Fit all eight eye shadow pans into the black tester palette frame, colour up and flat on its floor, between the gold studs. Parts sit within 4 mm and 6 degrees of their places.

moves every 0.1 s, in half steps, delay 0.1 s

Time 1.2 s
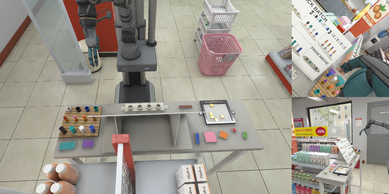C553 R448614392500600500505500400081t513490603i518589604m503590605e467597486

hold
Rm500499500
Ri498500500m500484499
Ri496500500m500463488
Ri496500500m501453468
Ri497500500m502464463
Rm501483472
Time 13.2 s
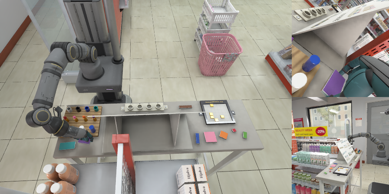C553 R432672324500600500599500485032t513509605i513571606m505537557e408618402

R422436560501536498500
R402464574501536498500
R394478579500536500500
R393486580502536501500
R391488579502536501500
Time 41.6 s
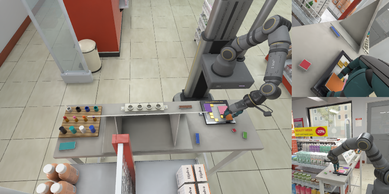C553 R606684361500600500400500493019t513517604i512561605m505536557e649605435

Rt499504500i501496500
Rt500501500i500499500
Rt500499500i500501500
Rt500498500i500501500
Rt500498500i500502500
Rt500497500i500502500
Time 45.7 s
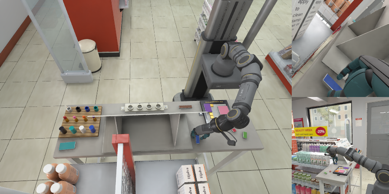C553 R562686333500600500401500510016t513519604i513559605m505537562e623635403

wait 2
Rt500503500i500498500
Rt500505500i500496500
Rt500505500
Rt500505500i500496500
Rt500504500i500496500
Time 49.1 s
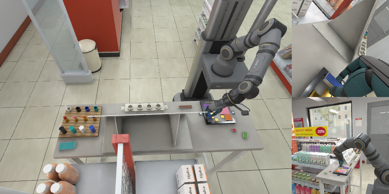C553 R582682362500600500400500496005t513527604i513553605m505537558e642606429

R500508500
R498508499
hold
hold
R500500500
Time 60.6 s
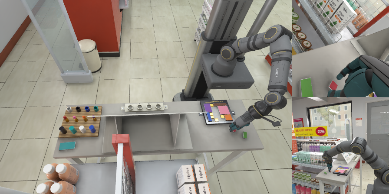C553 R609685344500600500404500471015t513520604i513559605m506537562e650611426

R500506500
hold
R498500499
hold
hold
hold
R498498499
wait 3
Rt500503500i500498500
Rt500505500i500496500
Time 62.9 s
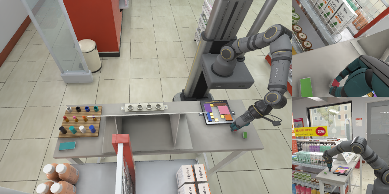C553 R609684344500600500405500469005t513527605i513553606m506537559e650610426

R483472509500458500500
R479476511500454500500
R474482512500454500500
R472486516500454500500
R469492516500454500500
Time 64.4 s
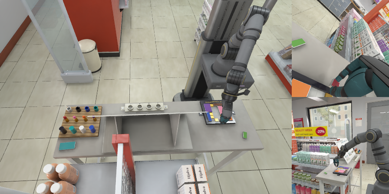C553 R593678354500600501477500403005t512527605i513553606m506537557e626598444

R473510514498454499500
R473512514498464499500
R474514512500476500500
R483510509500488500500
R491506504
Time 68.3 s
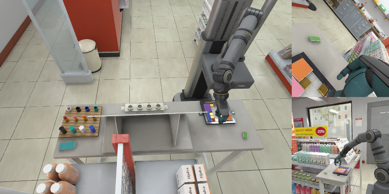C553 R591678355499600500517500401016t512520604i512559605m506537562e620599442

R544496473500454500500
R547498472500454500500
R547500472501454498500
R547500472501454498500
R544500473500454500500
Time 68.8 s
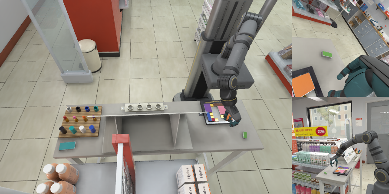C553 R601677349499600500550501413016t512520604i512559605m506537562e618602437

R546500474498454499500
R546500474498454499500
R546500474501454498500
R544502473500454500500
R546504474500454500500
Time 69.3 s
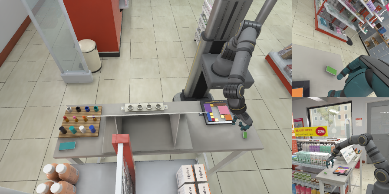C553 R611677344499600500577501436016t512520604i512559605m506537562e616606429

R546506474500454500500
R543512475501456498500
R534522478501464498500
R523530486500476500500
R514524492500486500500
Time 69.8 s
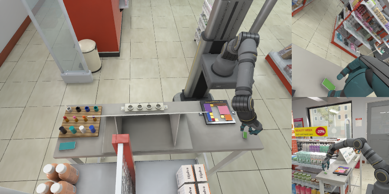C553 R620680338500600501593501463016t512520604i512559605m506537562e614614419

hold
hold
hold
hold
R500512500
R500522500
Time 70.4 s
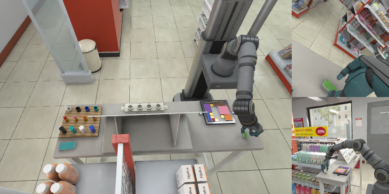C553 R621682338499600500594501467016t512520604i512559605m506537562e614617417

R500528500
R498522499
R497514501
hold
R500502500
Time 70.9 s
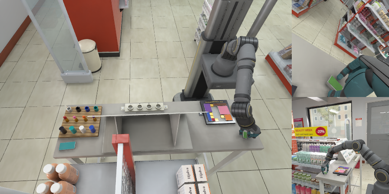C553 R621687338500600500594501467016t512520604i512560605m506537562e614618416

hold
Ri501499500
hold
R500500500
hold
R499498502
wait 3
Rt500504500i499495500
hold
Ri500495500
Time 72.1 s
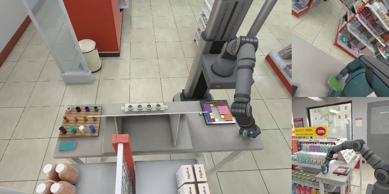C553 R621687338499600501594501467014t512520604i513558605m506537562e614618416

Rt500504500i500494500
Ri501494500
Rt500503500i501494500
Rt501502500i501496499
Rt501504499i501495498m500500498
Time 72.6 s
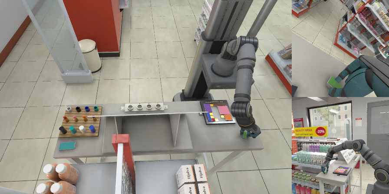C553 R621687338499600500594501467007t512524604i513551606m506537562e614618416

R500492500500502500500m500500497
R498478499t500507498i500494498
R495466504500512500500m500500497
R489460507500524500500
R482464515500538500500
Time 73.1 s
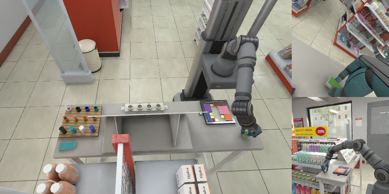C553 R621684338499600500594501465006t513525604i513550605m506537559e614616417

R476470521498544499500
R471480525500546500500
R470486526500546500500
R467492527500546500500
R467494527500546500500
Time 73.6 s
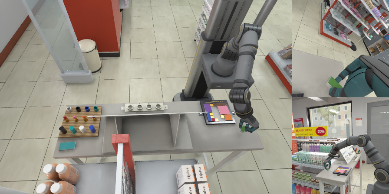C553 R616678342500600500578500438006t512525604i513551605m506537557e616607427

R466496529500546500500
R466498529500546500500
R466500529500546500500
R467502527500546500500
R467504527502546501500
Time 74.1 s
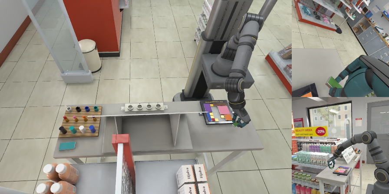C553 R609677348500600500552500414006t512525604i513551605m506537557e619601437

R467506527502546501500
R466510526499546502500
R467512527499546502500
R469514524500540500500
R472516523500528500500
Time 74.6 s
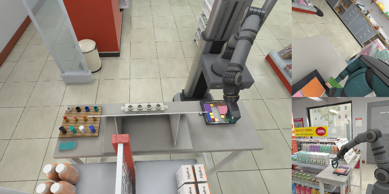C553 R601679354500600500519500402006t512525604i513551605m506537557e622598444

R479514515500516500500
R487510511
hold
hold
hold
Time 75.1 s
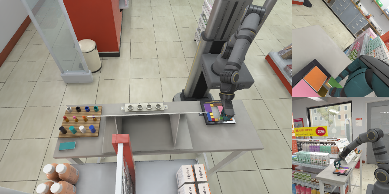C553 R597681358500600500506500400006t512525604i513551605m506537557e623597446

R501502498502502501500
R501504498501504503500
R501506498t502506499m500500499
R501508498500504500500
R499508497
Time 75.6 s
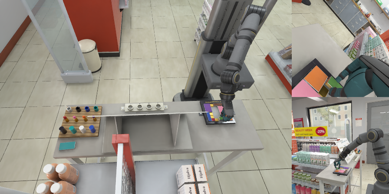C553 R598682358498600500504500400006t513525604i513551605m506537557e623597446

R498508499
R498506499
hold
hold
R500500500500492500500
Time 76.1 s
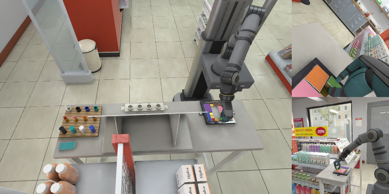C553 R597683358499600500503500400006t514525605i513550605m506537556e623598445

R500500500499486502500
hold
R499500497t499506499i501494499
R499500497500498500500
hold
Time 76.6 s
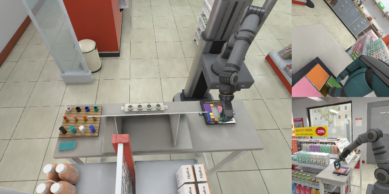C553 R597683357498600500509500400006t513525605i513550606m506537556e622598445

R500500500
hold
hold
R498500499501504498500
R498500499502508497500
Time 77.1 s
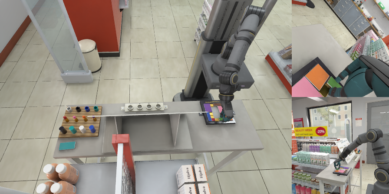C553 R597683357498600500509500400006t512525605i513550606m506537556e622598445

hold
hold
R500500500500502500500
hold
hold
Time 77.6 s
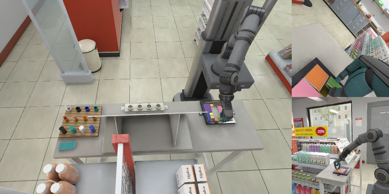C553 R597683357500600500505500400006t512525605i513550606m506537556e622598445

hold
Rt501503499i501497499
Rt500499500i500499500
Ri500501500
Rt500499500i500502500
Rt500498500i500503500
Rt500497500i499503500
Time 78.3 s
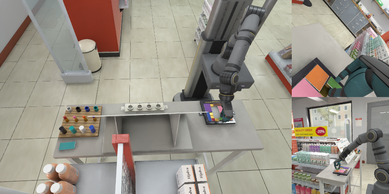C553 R597683358499600500505500400009t512523605i513551606m506537556e622598445

Rt500495499i499508499m500500502
Rt500498500i499508499m500500504
Rt501500500i500505499m499500504
Ri500501500m499499503
Ri500498500m500500502
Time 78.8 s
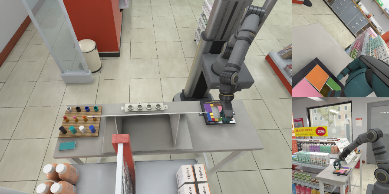C553 R597683358499600500505500400016t512519605i512560605m506537560e622598445

Rt500501500m500500502
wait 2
R497484501t500494500i500506500
R492466502t500490500i500510500
R474450508
R456442515
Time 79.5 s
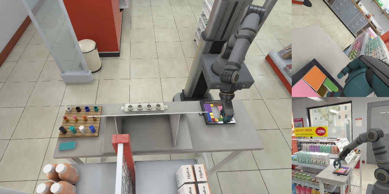C553 R597680358499600500505500400024t513514605i513565605m505537562e623597446

R433438525
R417438534
R407438538
R403442537
R408446536
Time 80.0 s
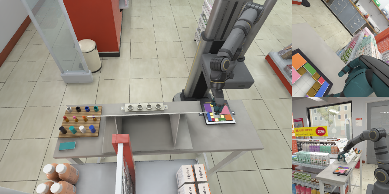C553 R581667364499600500505500400029t513511605i513568605m505537562e622597450

R418452532
R432458527
R448468520
R467480513
hold
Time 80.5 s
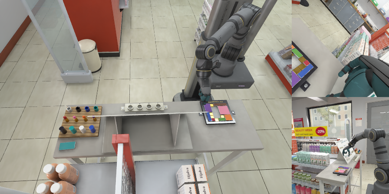C553 R565657370500600500505500400029t513511605i513568605m505537562e618598449

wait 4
R501500498
R502500497
hold
hold
hold
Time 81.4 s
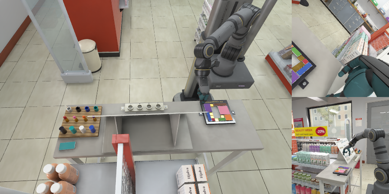C553 R564657370499600500505500400029t513511605i513568605m505537562e617598448

hold
B500497500
B500490500
B500482500
B500475500
B500468500
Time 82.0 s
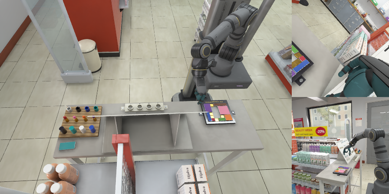C553 R559657370499600500505500400029t513511605i513568605m505537562e614598448

B500461500
B500454500
B500448501
B500443501
B500438500
